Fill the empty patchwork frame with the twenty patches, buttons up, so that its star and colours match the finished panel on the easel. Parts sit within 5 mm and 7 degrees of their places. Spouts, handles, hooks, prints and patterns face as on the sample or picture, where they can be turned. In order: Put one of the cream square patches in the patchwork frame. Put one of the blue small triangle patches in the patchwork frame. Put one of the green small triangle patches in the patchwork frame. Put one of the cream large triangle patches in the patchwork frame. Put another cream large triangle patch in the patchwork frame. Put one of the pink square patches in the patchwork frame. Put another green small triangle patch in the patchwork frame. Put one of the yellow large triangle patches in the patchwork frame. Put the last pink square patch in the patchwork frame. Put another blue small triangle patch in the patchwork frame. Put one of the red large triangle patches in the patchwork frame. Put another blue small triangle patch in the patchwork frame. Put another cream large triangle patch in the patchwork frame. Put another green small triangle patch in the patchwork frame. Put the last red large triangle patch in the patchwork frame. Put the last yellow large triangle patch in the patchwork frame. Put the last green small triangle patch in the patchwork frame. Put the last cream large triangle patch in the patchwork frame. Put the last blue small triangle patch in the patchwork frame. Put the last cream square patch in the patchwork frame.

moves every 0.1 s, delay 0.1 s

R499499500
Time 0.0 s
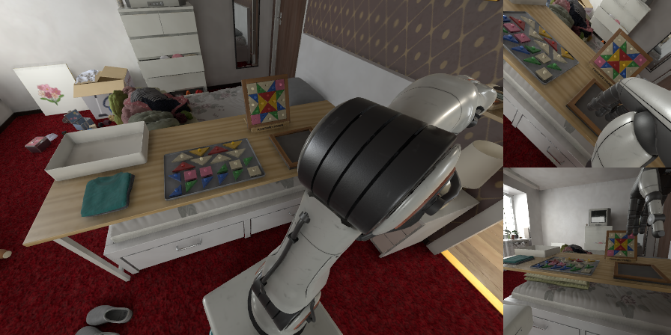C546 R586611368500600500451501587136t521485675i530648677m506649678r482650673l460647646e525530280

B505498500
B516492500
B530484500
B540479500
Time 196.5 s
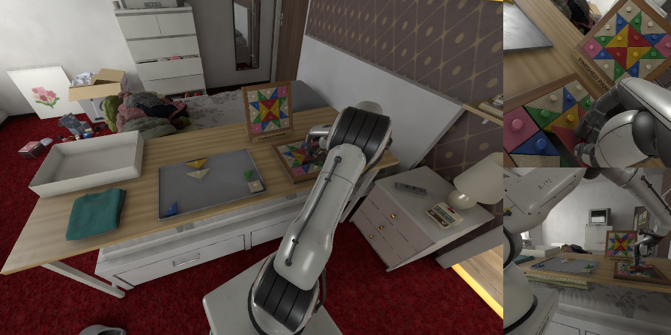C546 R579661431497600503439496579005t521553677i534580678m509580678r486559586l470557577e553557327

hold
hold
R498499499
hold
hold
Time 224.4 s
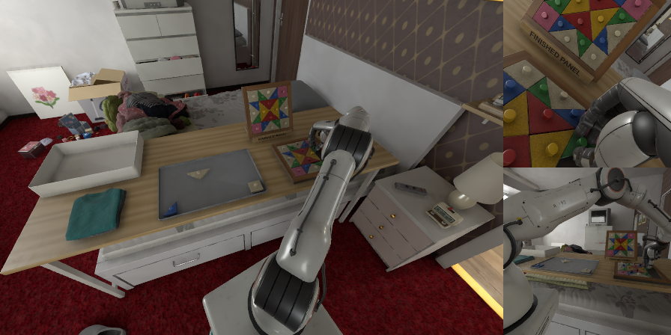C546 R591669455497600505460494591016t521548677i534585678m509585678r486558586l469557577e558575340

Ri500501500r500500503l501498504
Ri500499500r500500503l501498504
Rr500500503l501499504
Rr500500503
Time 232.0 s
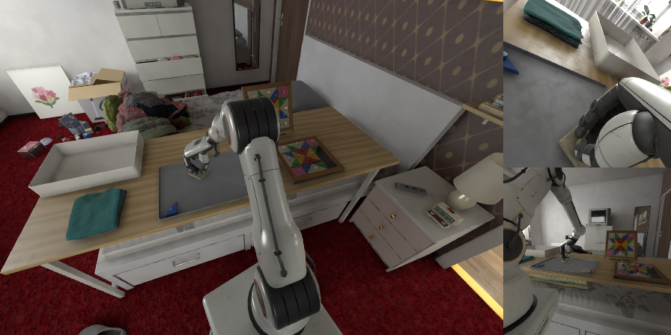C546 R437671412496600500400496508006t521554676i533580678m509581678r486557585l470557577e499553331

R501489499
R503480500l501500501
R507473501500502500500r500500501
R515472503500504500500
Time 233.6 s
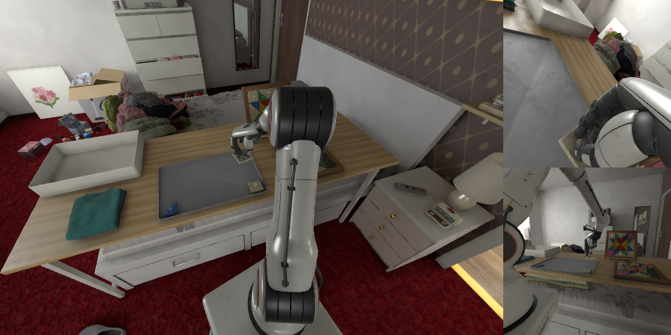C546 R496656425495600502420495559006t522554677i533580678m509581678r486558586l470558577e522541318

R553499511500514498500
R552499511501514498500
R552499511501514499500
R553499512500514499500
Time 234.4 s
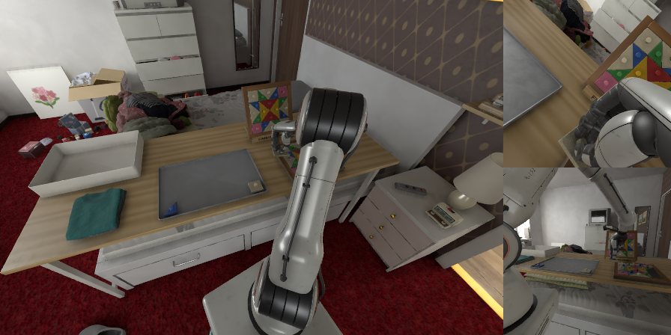C546 R542656434497600504452495588006t522554677i533580678m509581678r486558586l470558577e535544320

R553499512500515498500
R552499512501514499500
R553499512501514499500
R552501512500514499500
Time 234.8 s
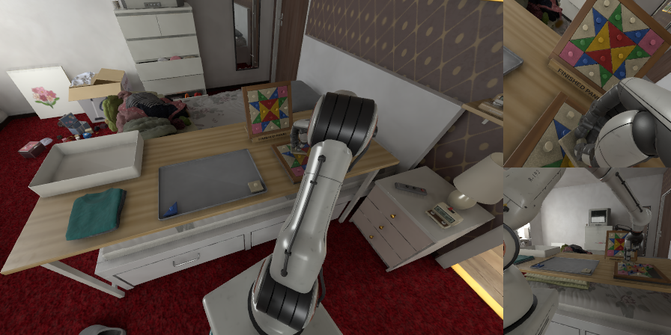C546 R566656439498600504473496596006t522554677i533580678m509581678r486558586l470558577e542549323

R551503512500514498500
R549506511501515498500
R545507511501514499500
R536507509501512499500
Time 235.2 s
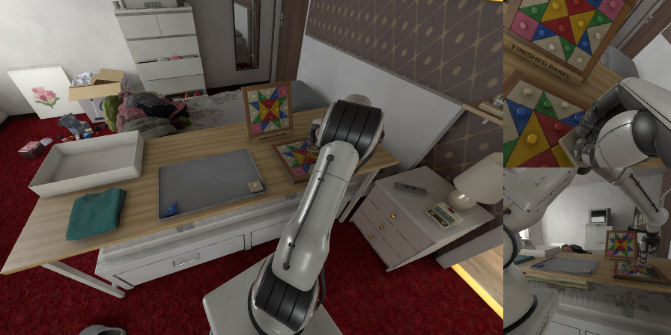C546 R588659444499600504494496600006t522554677i533580678m509581678r486558586l470558577e549555327

R526506506501510498500
R514503503501507498500
R505502502501504499500
hold
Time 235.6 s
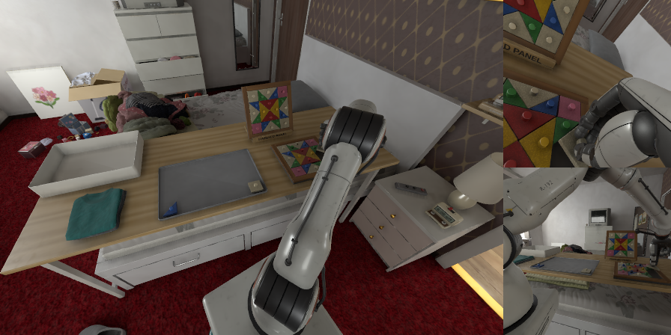C546 R599661446499600504507496600006t522554677i533580678m509581678r486558586l470558577e551558329

R499499500
hold
hold
hold
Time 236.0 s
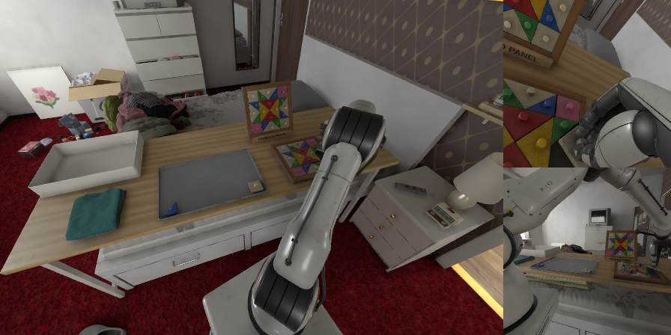C546 R599661447500600505508495600006t522554677i533580678m509581678r486558586l470558577e551558329

hold
R499499499
R498499498
hold
R499499499
hold
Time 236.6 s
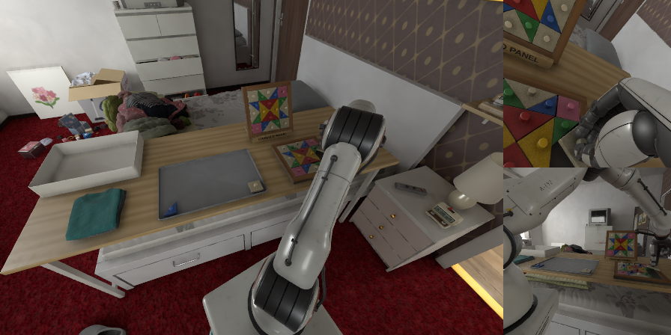C546 R598661447500600505508495600006t522554677i533580678m509581678r486558586l470558577e551558329

hold
R499501499500499499500
R500504499499498499500
R500508499499497499500
R500509499
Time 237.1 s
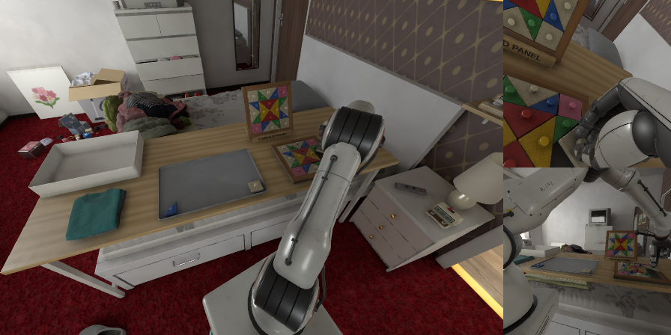C546 R598664446501600503505496600006t522554677i533580678m509581678r486558586l470558577e551559330

R499509499500499500500
R499508499
R500506499
R500504499
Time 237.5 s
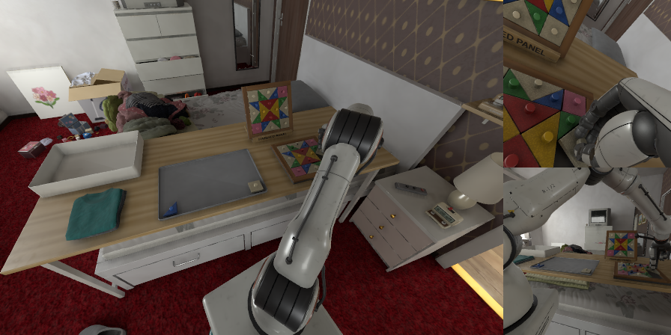C546 R598668446501600503504497600006t522554677i533580678m509581678r486558586l470558577e552560331

R499502499
R499502499t500502500i500499500
R499501499t500501500m500499500
R499502499t500499500i500501500m500501500
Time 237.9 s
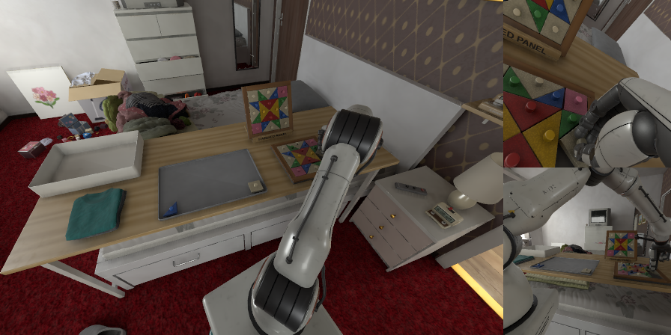C546 R598669447501600503504497600006t522553677i534580678m509581678r486558586l470558577e552561331

Rm500502500
Rt500498500i500502500m500502500
Rt500497500i500503500m500503500
R499500499t500496500i500504500m500503500
R499498499t500495500i500502500
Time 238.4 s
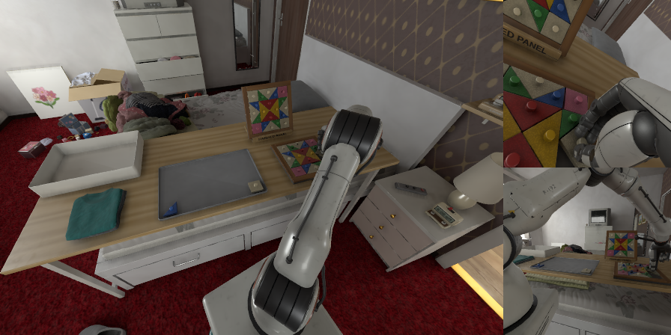C546 R598669447501600503504497600011t521552676i533583678m509585678r486558586l470558577e552561331

R500497499m500501500
Rt500497500m500499500
R500498499t500499500m500499500r500500503l500499502
Rr500498504
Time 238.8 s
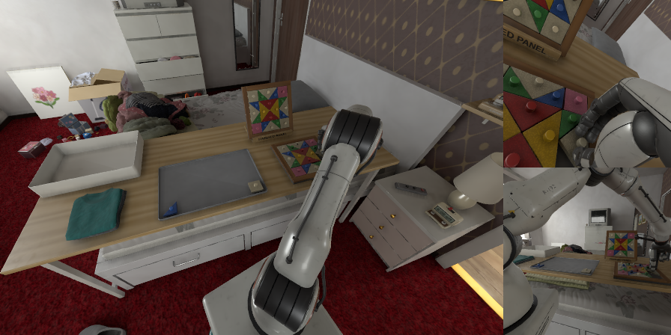C546 R598669447501600503504497600016t521547676i534584678m509585678r486558586l469557578e552561331

Ri500501500r500498505l500500504
Rr500499504l500500502
Rr500500503l500500502
R499498499t500498500i500503500m500503500r500500502l500500502
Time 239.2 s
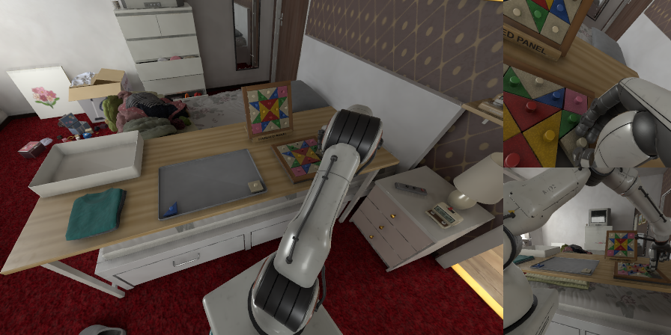C546 R598669447501600503504497600016t521547676i534585678m509585678r486557592l469557581e552561331

R499495499r500501502
R499492499l501500502
R498485498500499500500l501499501
R494480496500498500500
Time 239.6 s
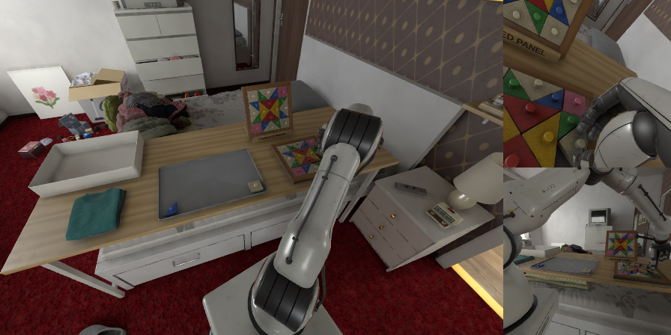C546 R598666446501600503504497600021t521545676i534588678m509588678r486557594l469557584e552559330

R487479492500497500500l501499501
R477483488500494500500
R467488483500491500500
R460494479500490500500
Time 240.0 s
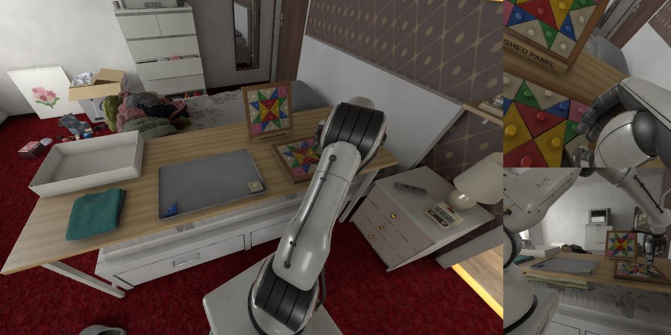C546 R588658442501600504495496600021t521546676i534588678m509588678r486557594l470556584e547552325

R454498477499488501500
R451499476499487501500
R451500475499487501500
R450500474499487501500
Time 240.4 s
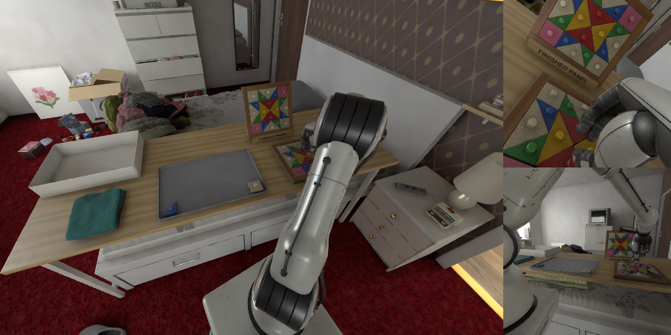C546 R568658432501600504477496597021t521546676i534588678m509588678r486557594l470556584e539544318

R450500474499487501500
R450499475499487501500
R450499475499487502500
R451500475499487502500
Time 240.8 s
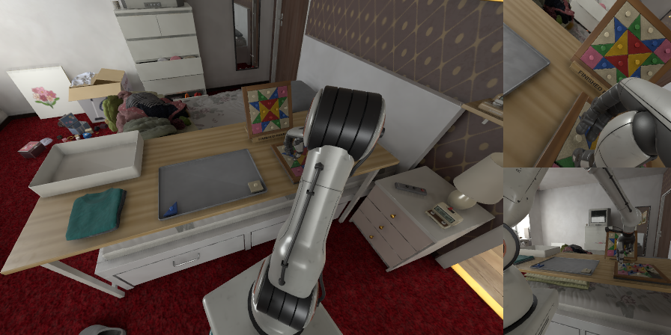C546 R546658422500600504459497591021t521546676i534588678m509588678r486557594l470556584e532539310

R451500475499487501500
R450500475499487501500
R451500475499487501500
R451500475499487502500
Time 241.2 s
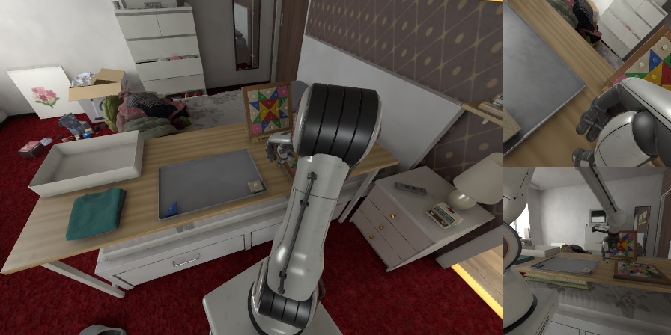C546 R525658411500600504442497581021t521546676i534588678m509588678r486557594l470556584e526535304

R450499475499487502500
R451499476499487501500
R451500475500487501500
R451500475500487501500
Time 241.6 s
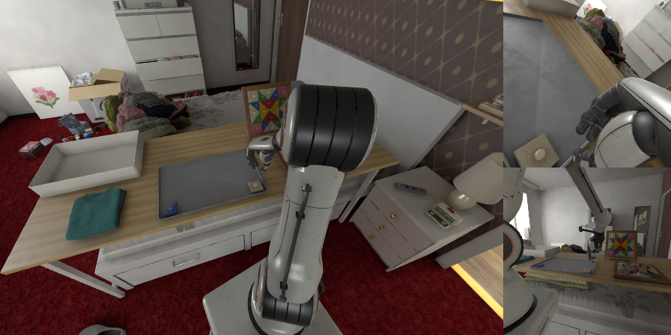C546 R504658401499600503427497569021t521545676i534588678m509588678r486557594l470556584e521533298

R451500475499487502500
R451500476499488502500
R450500475499488501500
R451499476499487501500
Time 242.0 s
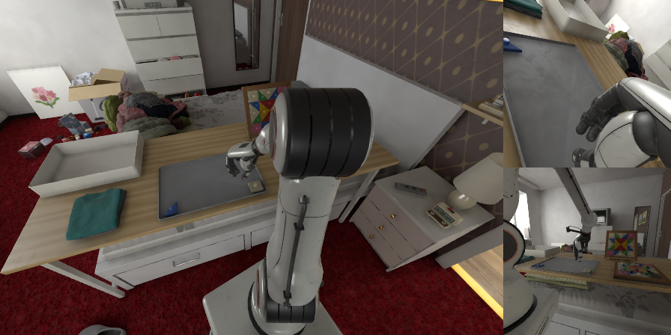C546 R482658391498600502416497554021t521545676i534588678m509588678r486557594l470556584e517532294

R452499476499487502500
R451500476500487502500
R451500475500487501500
R451499475500487501500
